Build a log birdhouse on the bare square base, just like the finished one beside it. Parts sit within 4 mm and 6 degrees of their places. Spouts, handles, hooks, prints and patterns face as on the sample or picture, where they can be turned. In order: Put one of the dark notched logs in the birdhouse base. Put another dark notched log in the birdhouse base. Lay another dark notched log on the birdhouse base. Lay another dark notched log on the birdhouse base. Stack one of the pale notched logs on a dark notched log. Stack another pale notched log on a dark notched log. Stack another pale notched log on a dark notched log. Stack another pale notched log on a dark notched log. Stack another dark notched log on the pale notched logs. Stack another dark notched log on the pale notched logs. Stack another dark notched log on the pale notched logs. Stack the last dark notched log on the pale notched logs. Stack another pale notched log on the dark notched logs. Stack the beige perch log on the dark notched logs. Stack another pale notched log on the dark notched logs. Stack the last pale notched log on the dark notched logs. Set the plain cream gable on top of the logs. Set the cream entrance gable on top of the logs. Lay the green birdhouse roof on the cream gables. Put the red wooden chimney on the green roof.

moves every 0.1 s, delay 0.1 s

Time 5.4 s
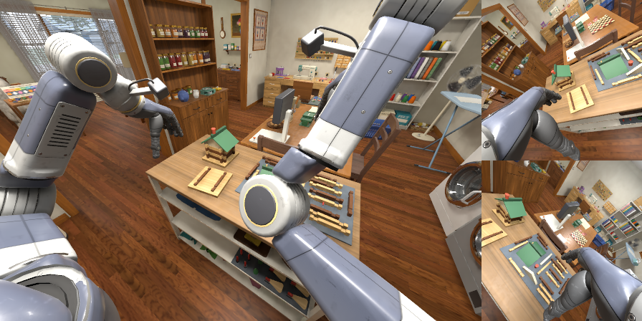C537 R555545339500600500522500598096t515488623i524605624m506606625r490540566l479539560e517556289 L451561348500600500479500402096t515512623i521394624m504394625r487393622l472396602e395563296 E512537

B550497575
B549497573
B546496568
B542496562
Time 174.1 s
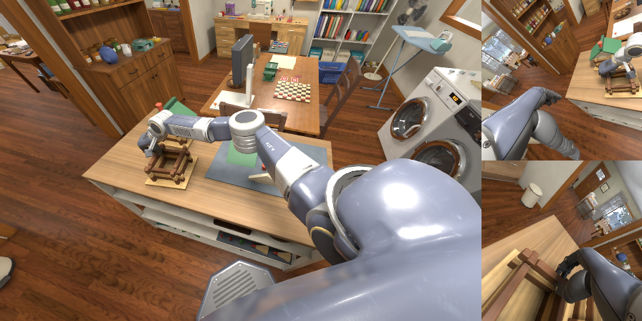C552 R409636367498598520401495514011t515533624i524559626m507559625r490542556l478541551e509572329 L385555288500600500547500412096t515512623i521394624m504394625r487393622l472396602e376557213 E472551

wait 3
Rt501509498i499495499m499496498
Rt500501500i500499500m500499500
Rt500499500i500501500m500501500
Rt500498500i500503500m500503500
Rt500497500i500504500m500504500
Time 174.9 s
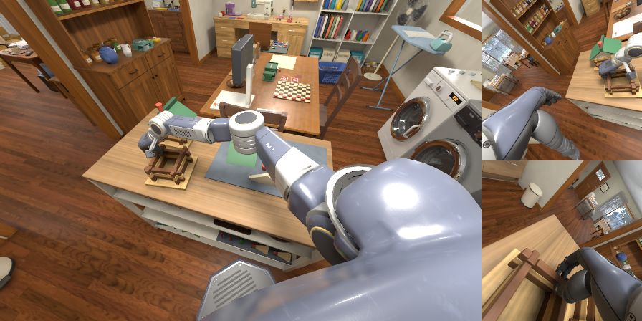C552 R409636367498598520401495514013t515532624i524560626m506560626r490542556l478541551e509573329 L385555288500600500547500412096t515512623i521394624m504394625r487393622l472396602e376557213 E472551

Rt500496500i500504500m500504500
R501499499t500498500i500504500m500504500r500498502l500499502
Rm500502500r500498506l500499503
hold
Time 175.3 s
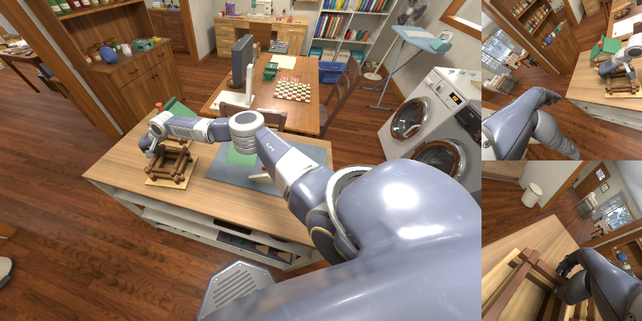C552 R409637367498598520401495515022t515528624i524565626m506565626r490542557l478541552e509573328 L385555288500600500547500412096t515512623i521394624m504394625r487393622l472396602e376557213 E472551

R502499499l501499505
R502496499r500500502
R502490499r500500502l500499504
R506482497r500500502l500500502
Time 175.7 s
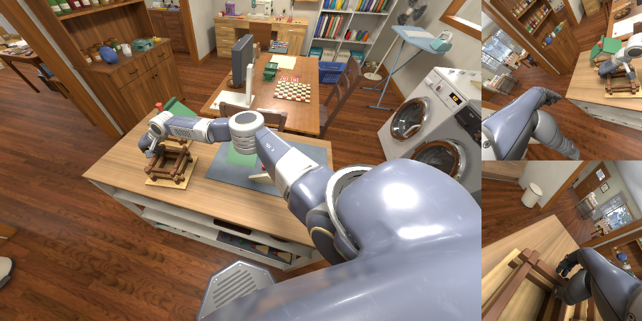C552 R409636367498598520401495514023t515528624i524566626m506566626r490540562l479539557e509573328 L385555288500600500547500412096t515512623i521394624m504394625r487393622l472396602e376557213 E472551

R514476490r500500502e518483512
R525478482499498500500r500500502e531480516
R537485474499495501500e542484518
R544493468499492501500e550491515
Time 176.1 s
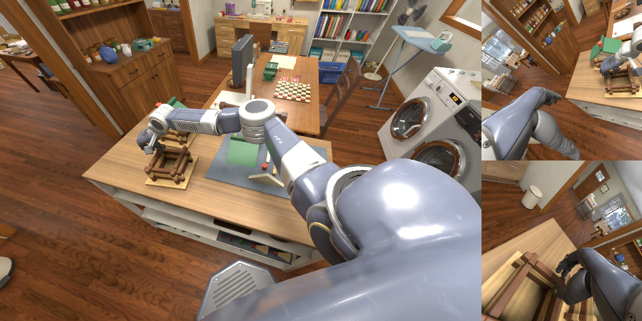C552 R415628363497598519401495513023t515528624i524566626m506566626r490540565l478539559e518566333 L385555288500600500547500412096t515512623i521394624m504394625r487393622l472396602e376557213 E472551

R547498466498489501500e552499510
R546498467497487501500e549502506
R546500466497485501500e549507502
R546501466498484501500e549511498
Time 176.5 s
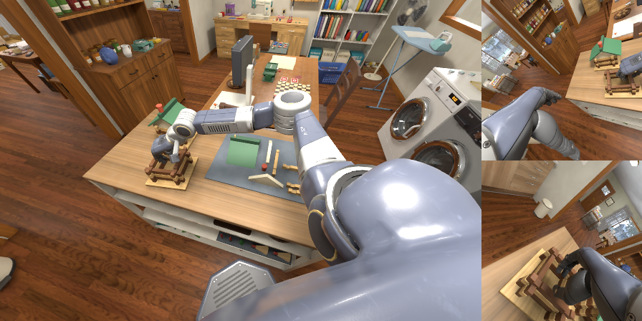C552 R433627349493598517400493498023t515528624i524566626m506566626r490540566l479539559e540564338 L384556288500600500547500412096t515512623i521394624m504394625r487393622l472396602e375558212 E472551

R546499467497485501500e546510495
R547499468497485501500e545513491
R548500471497484501500e544514488
R549499474497484500500
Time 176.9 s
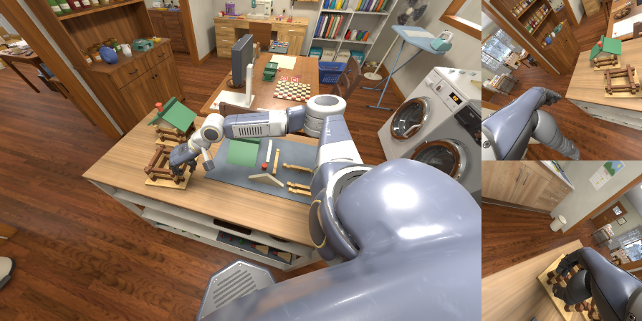C552 R451626336488599512403491479023t515528624i524566626m506566626r490540566l479539559e561567336 L384555288500600500547500412096t515512623i521394624m504394625r487393622l472396602e375557213 E472551

R551500477497485500500
R552499481497485501500
R554500486497484500500e541513473
R555500490497484500500e537508472
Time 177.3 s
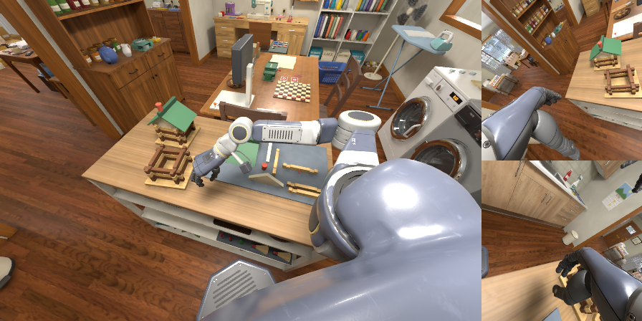C552 R475626324485599505411489455023t515528624i524566626m506566626r490540566l479539559e581573327 L384555288500600500547500412096t515512623i521394624m504394625r487393622l472396602e375557213 E472551

R555500494497484500500e531506473
R555500499497484500500e527505474
R555499504497485500500e522501477
R555499508497485499500e517497482
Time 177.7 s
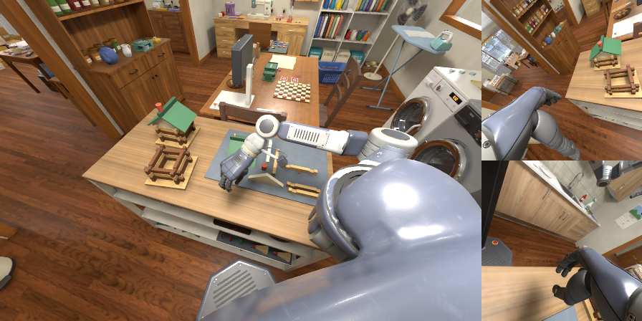C552 R499626321484599498424486436023t515528624i524566626m506566626r490540566l479539559e596576314 L384555288500600500547500412096t515512623i521394624m504394625r487393622l472396602e375558213 E472551

R555500511497484499500e512495487
R554500514498484499500e508493492
R554501515498484499500e505492496
R553502516497484499500e503492499
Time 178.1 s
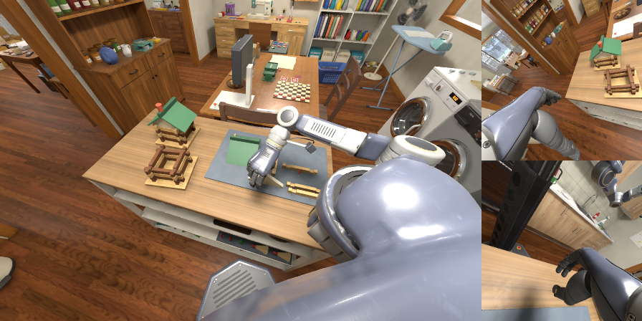C552 R520626324486599491438484423023t515528624i524566626m506566626r490540566l479539559e603575307 L384555289500600500547500412096t515512623i521394624m504394625r487393622l472396602e375558213 E472551

R553504516497485499500e501492501
R552508515498485499500e500480505
R551512514498486498500e497472510
R546516514499489498500e495482510
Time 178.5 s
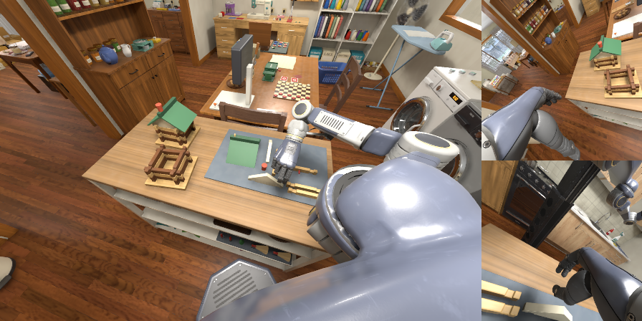C552 R546628331490598484459482410023t515528624i524566626m506566626r490540566l479539559e604569306 L384555289500600500547500412096t515512623i521394624m504394625r487393622l472396602e375557213 E472551

R538521512500493499500e496500505
R529526508500495500500e496509504
R519529504e494514506
R510526502500499499500e494514505
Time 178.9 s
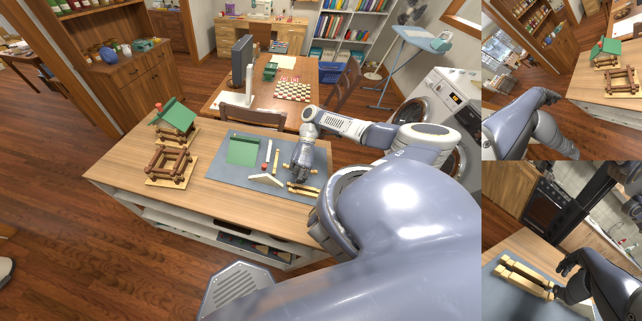C552 R564638335493598482470481406023t515528624i524566626m506566626r490540566l479539559e603567308 L384555289500600500547500412096t515512623i521394624m504394625r487393622l472396602e375557213 E472551

R503518500e495511504
R500510499e497506503
hold
R500500499
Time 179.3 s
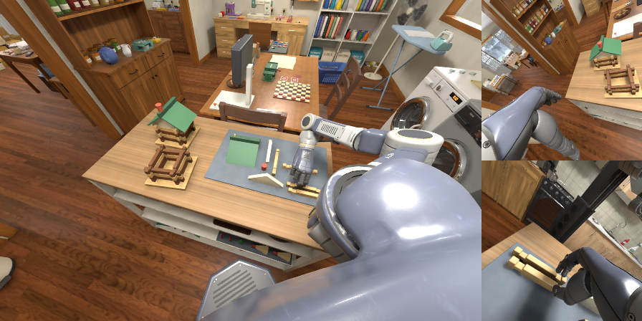C552 R566646336494598481471481406023t515528624i524566626m506566626r490540566l479539559e601571309 L384555289500600500547500412096t515512623i521394624m504394625r487393622l472396602e375557213 E472551

hold
hold
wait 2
R498500499
hold
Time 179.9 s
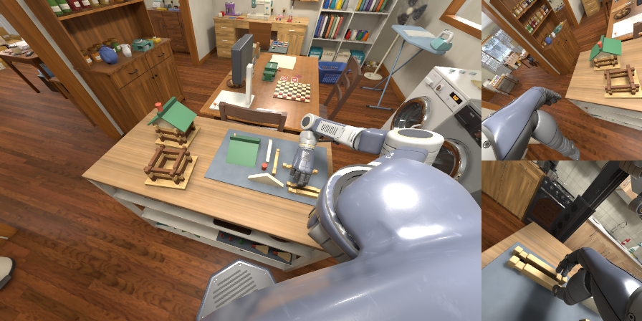C552 R566646336494598482471481406023t515528624i524566626m506566626r490540566l479539559e601571309 L384555289500600500547500412096t515512623i521394624m504394625r487393622l472396602e375557213 E472551

hold
hold
R500502499500499500500t501503499i500497499m500498499
R500505499500498500500t501507499i500495499m500496499r500500498l500500498
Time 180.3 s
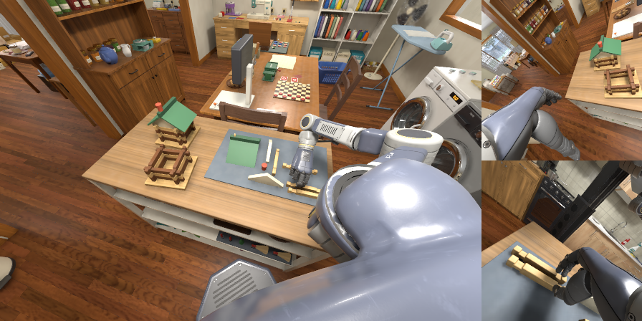C552 R566646336494598482471481406023t515528624i524566626m506566626r490540566l479539559e601571310 L384555289500600500547500412096t515512623i521394624m504394625r487393622l472396602e375557213 E472551

R499509498500498500500t500502500i500497500m500499500r500500501l501500500
R499511498t500504499i499497499m500498499r500500499l501500499
R500510499t500497500i500502500m500501500r500500501l500500501
R501508499
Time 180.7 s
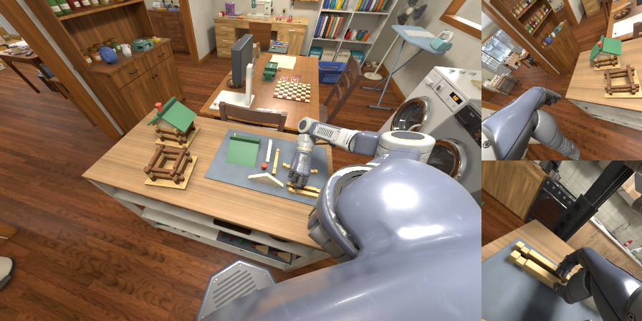C552 R565651336495598481473481406014t515533623i523561625m506563624r490540565l479539558e600573310 L384555289500600500547500412096t515512623i521394624m504394625r487393622l472396602e375557213 E472551

R500506499t500497501m500501501
R500503499
R500501499
hold
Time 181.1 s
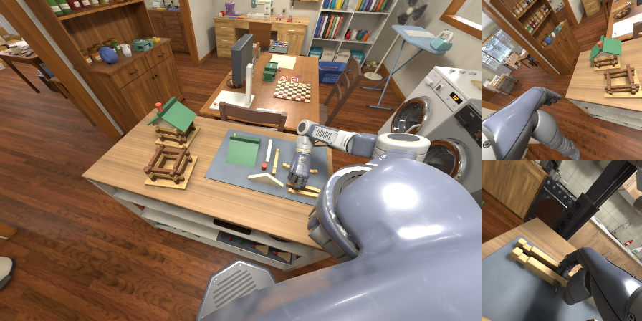C552 R565653336495598481473481406019t515530624i524564625m506564625r490540566l478539559e599575311 L384555289500600500547500412096t515512623i521394624m504394625r487393622l472396602e375557213 E472551

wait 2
Rt500505500i500495500m500495500
hold
Rt500505500i500495500m500494500
Rt500503499i500499499m500498499
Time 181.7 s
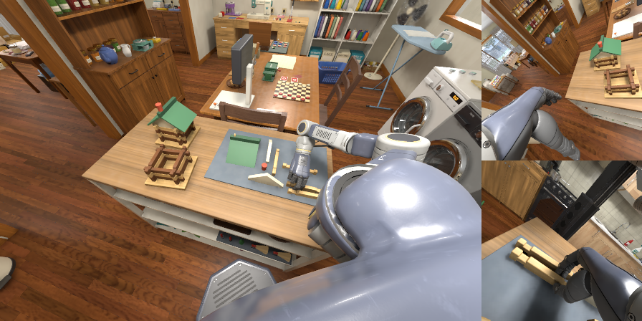C552 R565653336495598481473481406015t515532624i524562625m506562626r490540566l478539559e599575311 L384555289500600500547500412096t515512623i521394624m504394625r487393622l472396602e375557213 E472551

Rt501509497i499497499m499496498r500500498l501500499
Rt501515495i499494498m499494497r500500497l501500497
Rt501516495i499493498m499493497r500500497
Rt501516495i499492497m500492496r500500497l500500497e500511496
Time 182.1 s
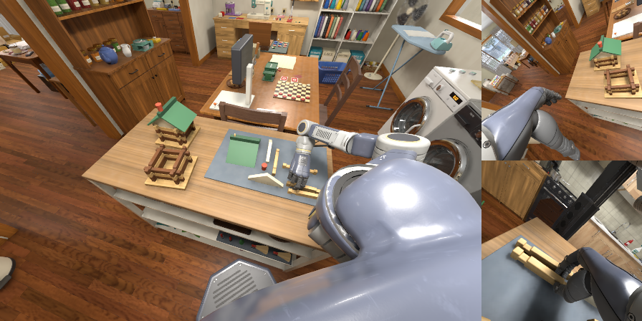C552 R565653336495598481473481406012t515533624i524561625m506560626r490540564l479539558e599575311 L384555289500600500547500412096t515512623i521394624m504394625r487393622l472396602e375557213 E472551

Rr500500497e500520492
Rr500500497l500501498e499522491
R501499499r500500497l501501498e498519493
R501493499500499500500e500505497
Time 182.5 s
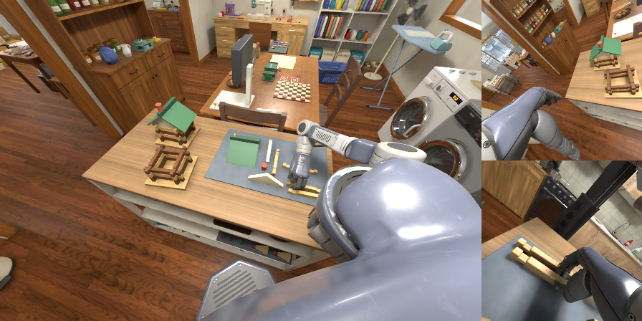C552 R565653336495598481473481406011t515533624i524560625m506560625r490540561l479540555e599582308 L384555289500600500547500412096t515512623i521394624m504394625r487393622l472396602e375557213 E472551

R500485499m499493497r500501498l500501498e503493499
R499472500500501500500e505486501
R497461501500503500500e507483499
R494456502501508500500r500501498l500501499e508481498
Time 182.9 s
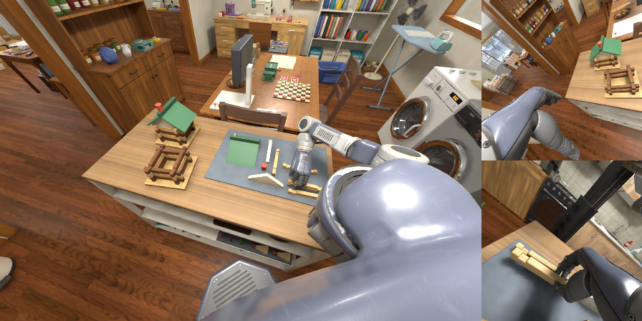C552 R565647336495598481473481406011t515533624i524560625m506559625r490541558l479541552e601581306 L384555289500600500547500412096t515512623i521394624m504394625r487393622l472396602e375557213 E472551

R490457504500512500500e507482497
R487463507500515500500e504485500
R484471509500517500500r499502499e503491498
R482477509500518500500e502493499
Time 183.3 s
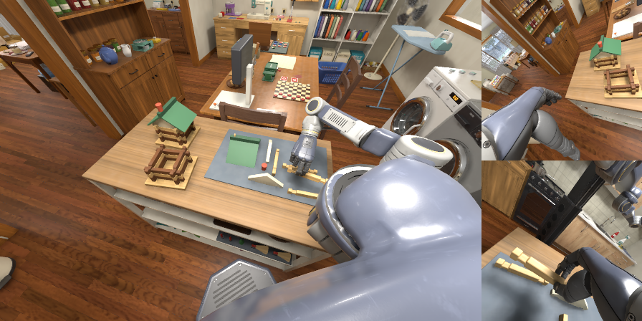C552 R562630338493598483461481410011t515533624i524560625m506559625r490542556l478542551e604573306 L384555289500600500547500412096t515512623i521394624m504394625r487393622l472396602e375557213 E472551

R481481510500518500500
R480484511501518500500
R479487511501518500500
R478490512500518500500
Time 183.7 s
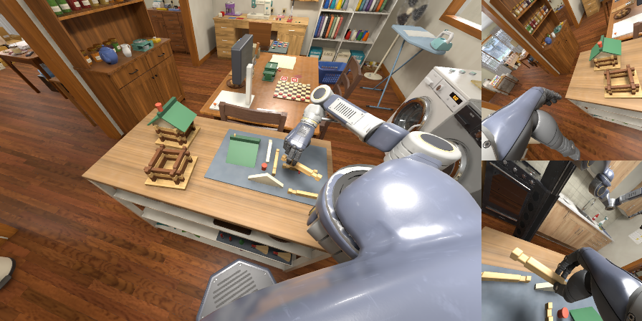C552 R553620344489598487435482426011t515533624i524560625m506559625r490543556l478542551e604571305 L384555289500600500547500412096t515512623i521394624m504394625r487393622l472396602e375557213 E472551

R477492513500518500500e499500501
R476494513501518500500e500499500
R476495513501518500500
R476497512501518500500
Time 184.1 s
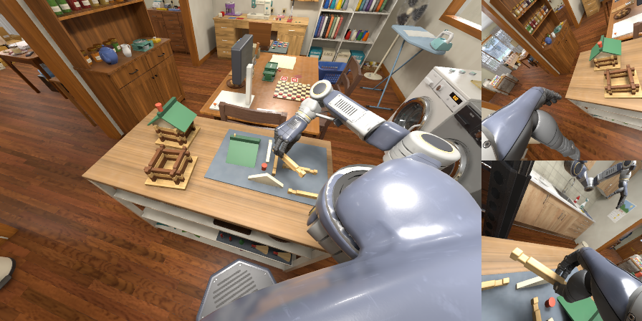C552 R542616350486599490417483447011t515533624i524560625m506559625r490543556l478542551e604571305 L384555289500600500547500412096t515512623i521394624m504394625r487393622l472396602e375557213 E472551

R476499512501519500500e499502501
R476499513501519500500e499499502
R476499513500518500500e498499503
R475499511500518500500e497500504
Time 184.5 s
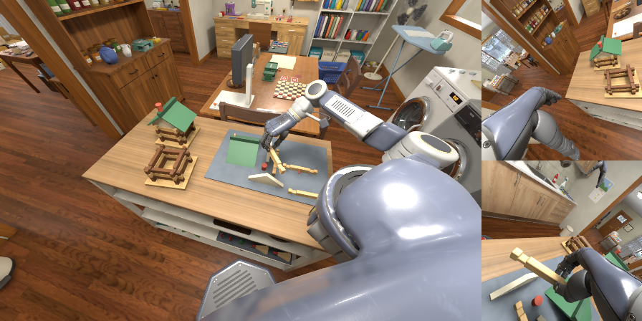C552 R531616357484599495405484472011t515533624i524560625m506559625r490543556l478542551e604571306 L384555289500600500547500412096t515512623i521394624m504394625r487393622l472396602e375557213 E472551

R474499511501518499500e498499503
R474500510501518499500e497496505
R474499510501518500500e497492506
R474499509500518500500
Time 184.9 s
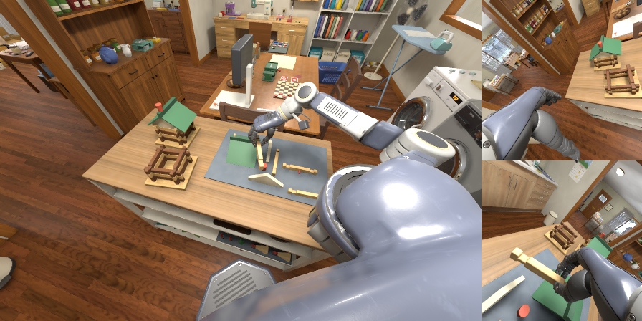C552 R520616363485599499401485499011t515533624i524560625m506559625r490543556l478542551e603570308 L384555289500600500547500412096t515512623i521394624m504394625r487393622l472396602e375557213 E472551

R474499508500518500500
R473499508500518500500
R473499507500518500500
R473500506500518499500e485471517
